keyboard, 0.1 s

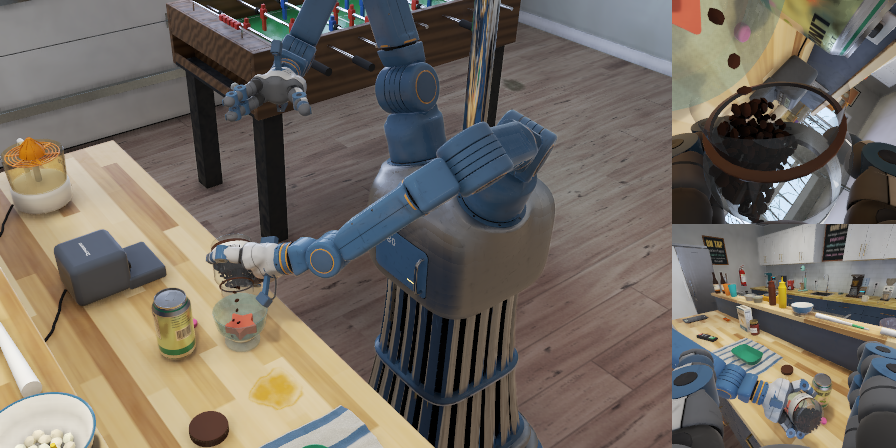R -129 609 1306, -19 7 -98, -98 7 19, 115, tips 0 -72 116, 15 70 117, -15 70 117. L -207 878 1177, -89 34 31, -46 -74 -49, 66, tips 0 43 114, 15 -44 116, -15 -46 117. Camera 1012, 0 55 83, 100 0 0

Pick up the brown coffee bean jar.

L> a1 r3 s3 i3 q1 x15
